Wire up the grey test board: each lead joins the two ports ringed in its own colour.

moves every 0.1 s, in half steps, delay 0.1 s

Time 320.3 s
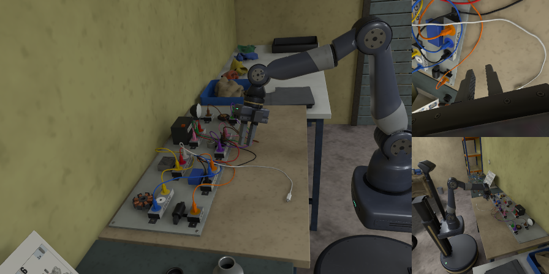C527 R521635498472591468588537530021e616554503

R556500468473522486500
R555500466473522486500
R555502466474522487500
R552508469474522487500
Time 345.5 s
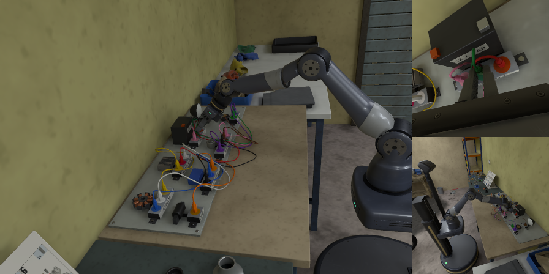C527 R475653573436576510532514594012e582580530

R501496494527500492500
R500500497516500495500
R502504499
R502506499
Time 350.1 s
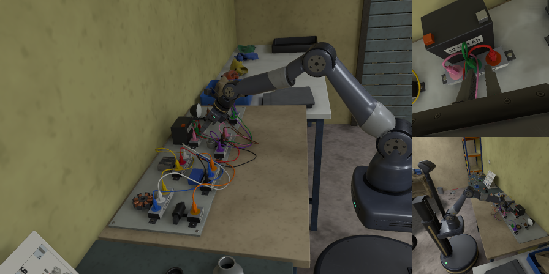C527 R479652573439577520532500595018e585576526

R498482491
hold
hold
hold
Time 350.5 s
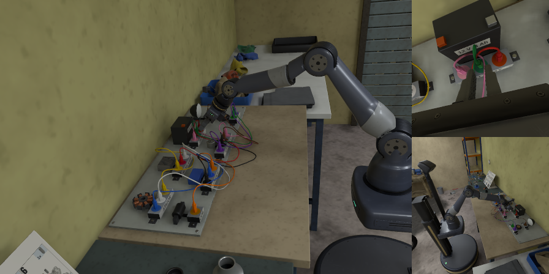C527 R479650571439577520532500595018e586575525

R490506503
R479514506
R478516508
R481510508
R488504504500500500500
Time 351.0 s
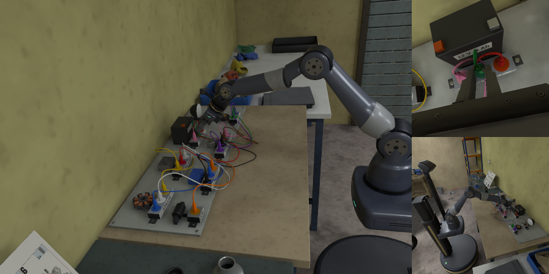C527 R474652573439577520532500595018e581580527

hold
hold
R503498500500500500482
hold
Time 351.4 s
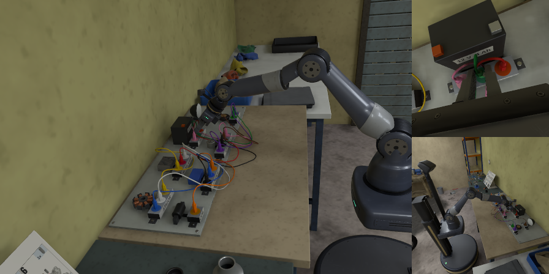C527 R473653573440577520532500595018e581581527

R502498499
hold
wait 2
R503504500
R503510500
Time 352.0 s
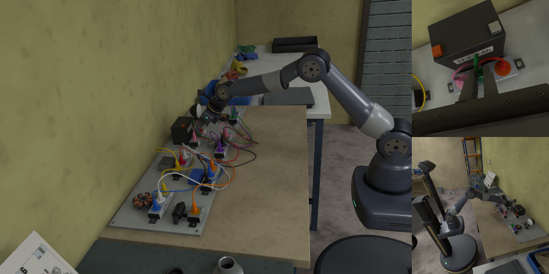C527 R473653573440577521532500595012e581581527

R503516500
R503522500
R503524500
R503524500
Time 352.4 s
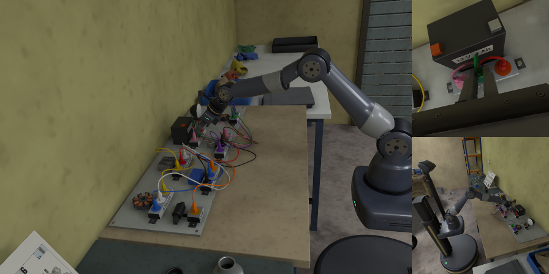C527 R473654573439576521532500595012e581581527

hold
hold
R503508500
R503498500
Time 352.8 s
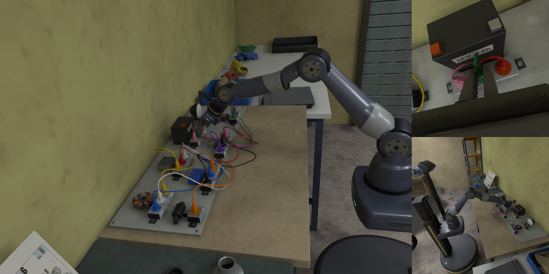C527 R473654573439576521532500595012e581581527

R504494499
hold
hold
R504492499
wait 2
R503498500
hold
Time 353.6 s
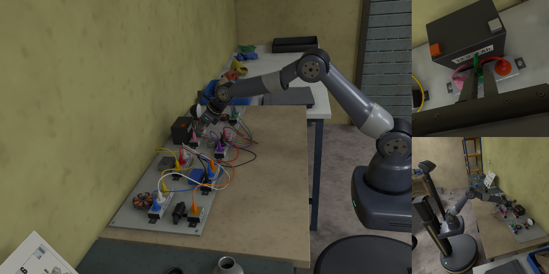C527 R473654573440577520532500595012e581581527

hold
hold
R503498500500500500510
R503498500500500500509
hold
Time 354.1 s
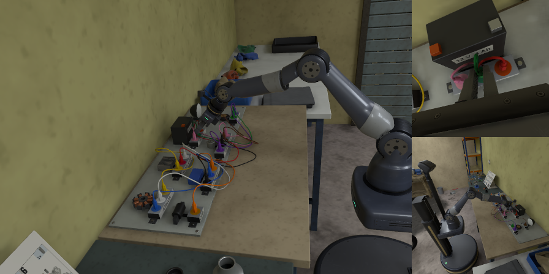C527 R473654573440577520532500595017e581581527

R502498499
R506492498
R515478496
R527462492
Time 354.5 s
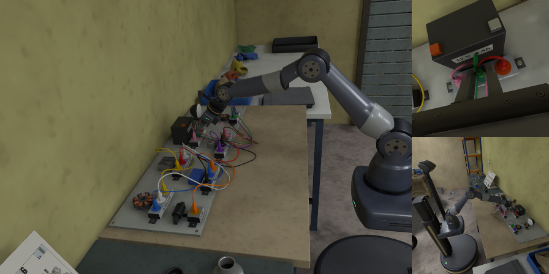C527 R474653573440577520532500595021e582579526

R541444487
R553434483500500500539
R561430480
R563432480
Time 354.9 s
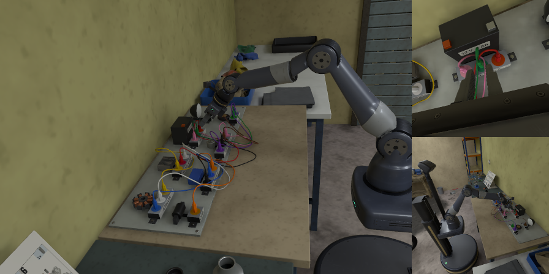C527 R483641570439577520532500595025e593569522

R565434482
R567436482
R570438482
R572440484
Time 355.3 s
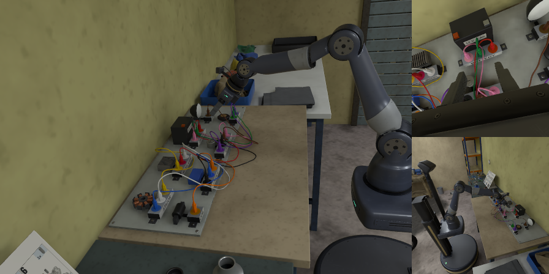C527 R498627566439577520532500595060e608559516

R569442483
R560448485
R545462489
R528476493
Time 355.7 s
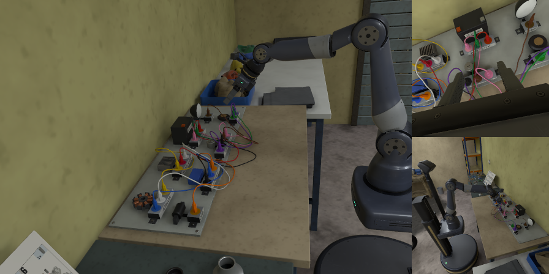C527 R511615562439577521532500595060e620554510

R512490496
hold
hold
hold
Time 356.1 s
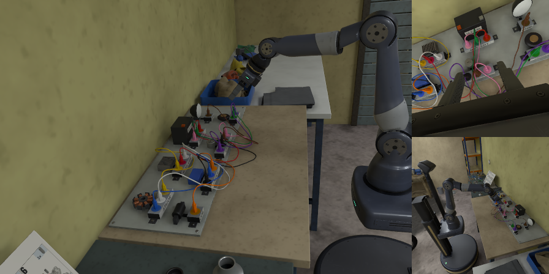C527 R514613562440577520532500595060e622553509

hold
hold
R500500503
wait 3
R502498499
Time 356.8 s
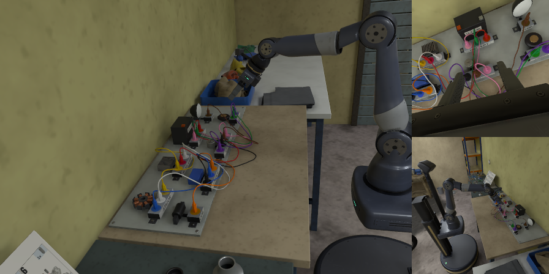C527 R514613562440577520532500595060e622554510

hold
hold
hold
hold
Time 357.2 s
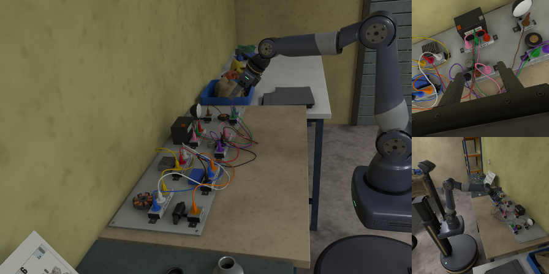C527 R514613562440577520532500595060e622554510

hold
hold
hold
hold
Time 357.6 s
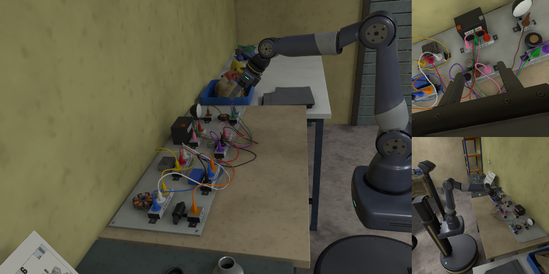C527 R514613562440577520532500595060e622554510

done
